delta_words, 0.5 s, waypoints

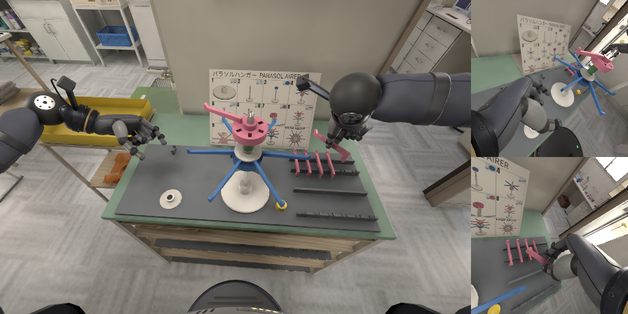R 258 376 357, 0 100 1, 73 -1 68, 3, tips 16 37 124, 24 55 125, 7 54 125, -10 42 56, -22 42 51. L -219 379 340, 67 55 -50, -45 -22 -86, 39, tips 15 -10 124, 15 -84 125, 7 -43 74, -10 -40 66, -22 -39 59. Base. Head 0 51. Camera 627, 0 78 63, 100 0 0

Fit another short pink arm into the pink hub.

R left 133 up 102 near 60 ccw 33 close 3t501514496i498494498m498491496r500501499l500500500 L right 0 open 1t500499500i500500500m500499500r499500500l500500500 B500500500
